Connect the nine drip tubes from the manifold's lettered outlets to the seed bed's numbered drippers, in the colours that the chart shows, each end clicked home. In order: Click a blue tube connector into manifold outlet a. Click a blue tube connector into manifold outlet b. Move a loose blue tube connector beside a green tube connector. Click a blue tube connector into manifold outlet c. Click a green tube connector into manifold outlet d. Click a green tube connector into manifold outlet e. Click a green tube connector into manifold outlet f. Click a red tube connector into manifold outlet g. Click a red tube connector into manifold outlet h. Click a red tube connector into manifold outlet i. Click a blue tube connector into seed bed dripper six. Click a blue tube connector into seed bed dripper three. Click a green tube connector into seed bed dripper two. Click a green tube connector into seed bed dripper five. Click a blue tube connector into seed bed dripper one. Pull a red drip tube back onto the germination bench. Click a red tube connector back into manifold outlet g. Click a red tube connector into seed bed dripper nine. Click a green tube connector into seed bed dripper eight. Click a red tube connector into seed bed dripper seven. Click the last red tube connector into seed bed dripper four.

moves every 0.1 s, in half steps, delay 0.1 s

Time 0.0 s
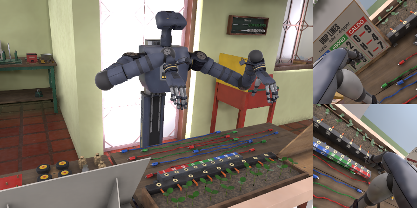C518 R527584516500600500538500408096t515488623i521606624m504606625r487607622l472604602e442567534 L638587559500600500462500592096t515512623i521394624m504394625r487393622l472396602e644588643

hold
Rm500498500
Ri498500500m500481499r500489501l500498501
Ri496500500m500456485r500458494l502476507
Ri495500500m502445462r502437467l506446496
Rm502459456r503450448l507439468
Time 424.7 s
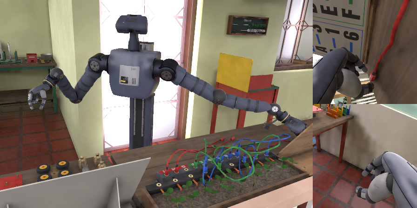C518 R341618569505592461416483448015t515525624i515568626m506543574r490540566l479539559e365631662 L708644563571568518469507595014t515474625i515432625m506457574r490460566l479461559e594602601

R498516501e500518500 Le500518506
R500508500
hold
hold
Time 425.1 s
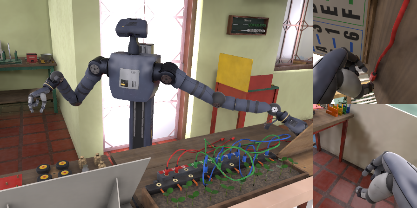C518 R341622569505592461416483448015t515525624i515568626m506543574r490540566l479539559e365635662 L708644563571568518469507595014t515474625i515432625m506457574r490460566l479461559e594606603

hold
L500514500
L500526500
L500524500
L500518500
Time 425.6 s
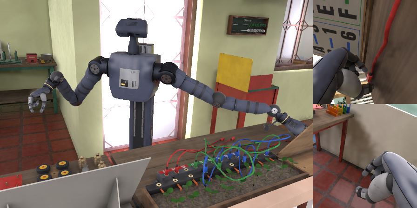C518 R341622569505592461416483448015t515525624i515568626m506543574r490540566l479539559e365635662 L708647563571568518469507595014t515474625i515432625m506457574r490460566l479461559e594606602

hold
L501514502t504501500
Lt506501500
Lt505495500i500505500
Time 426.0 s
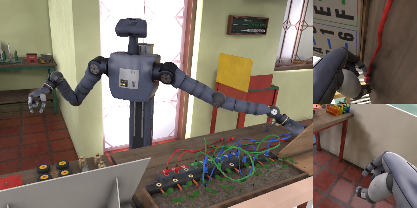C518 R341622570505592461416483448015t515525624i515568626m506543574r490540566l479539559e365635662 L708648563571568518469507595014t511474624i515432625m506457574r490460566l479461559e594606601

Lt504496501
Li500506500
Lt504494500i501506500
Lt504493500i501507500
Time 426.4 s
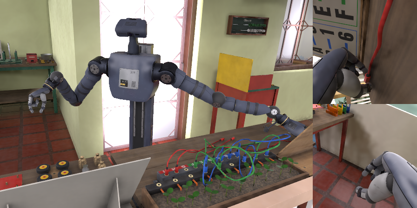C518 R341622570505592461416483448015t515525624i515568626m506543574r490540566l479539559e365635662 L708648563571568518469507595011t511473625i515436626m506457574r490460566l479461559e594606601

Lt504493500i501508500
Lt504494500i501509499
Lt503494500i501511499
Lt503493499
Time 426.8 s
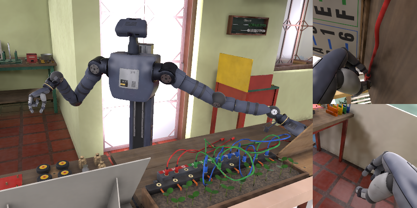C518 R341622570505592461416483448015t515525624i515568626m506543574r490540566l479539559e365635662 L708648563571568518469508595003t512466625i515439627m506457574r490460566l479461559e594606601

Lt503496499i501509498
Lt504491497i502513495m500500498r500500498l500500499
Lt504487495i503518493m500500497r500500497l500500497
Lt504486495i503519493m500500497l501500497
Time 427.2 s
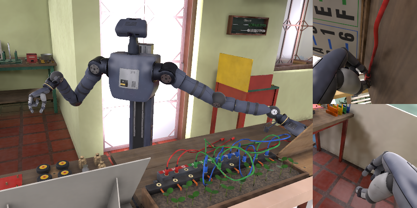C518 R341622569505592461416483448015t515525624i515568626m506543574r490540566l479539559e365635662 L708648562572568518469508595001t512465624i515441627m506457573r490460565l479461559e594606601

Lm500500497r500500497
Lt503487496m500500497r500500497l501499497
Lm500500497
Lm500500497r500500497l500500498
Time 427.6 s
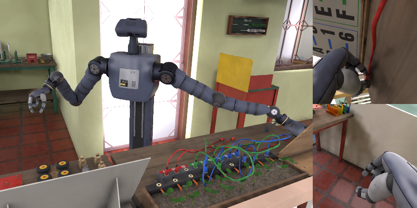C518 R341622569505592461416483448015t515525624i515568626m506543574r490540566l479539559e365635662 L708648562572568517469508595000t513464624i515441627m507457569r490460561l479461555e594606601

Lt502494498i502510497m500500499r500500499
Lt500499500i500499500m500500502r500500501l500500501
Lt500501500i500498500m500500502
Lt500503500i499497500
Lt501504500i500497500r500500501
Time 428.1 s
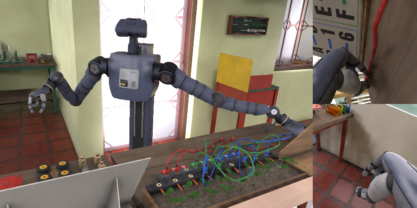C518 R341622570505592461416483448015t515525624i515568626m506543574r490540566l479539559e365635662 L708648563571568518469508595003t512465624i515439627m507456570r491460561l479460555e594606601

Lt501507500i499493499m500500501r500500502l500500502
Lt502507500m500500502
Lt504508501i500494499r500500502
Li500496499m500500502r500500502l500500502
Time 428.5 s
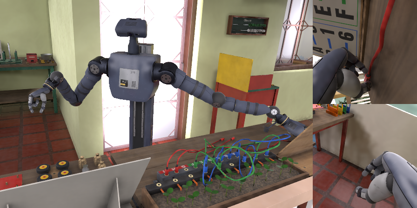C518 R341622570505592461416483448015t515525624i515568626m506543574r490540566l479539559e365635662 L708648563571568518469508595009t511469623i515435625m507456571r491460563l479461557e594606601

Lt506507501m500500502
L499510504t505501501i500501500m499500502r499500502l500500502
L499506504t505494499i501507499m499500500r499500500l501500500
L499504504t505489498i502512498m500500497r500500497l500500497
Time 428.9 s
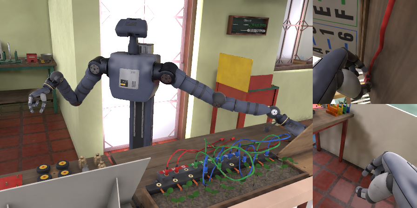C518 R341622569505592461416483448015t515525624i515568626m506543574r490540566l479539559e365635662 L708648563571568518469508595011t511471623i515433625m506457573r490460565l478461559e594606601

L501504502t505489497i502512497l501500497
Lt503492498m500500497r500500497
Li501507498m500500497r500500497l501499498
Lt502494499m500500497l500499498
Lm500500497r500500497l500500498
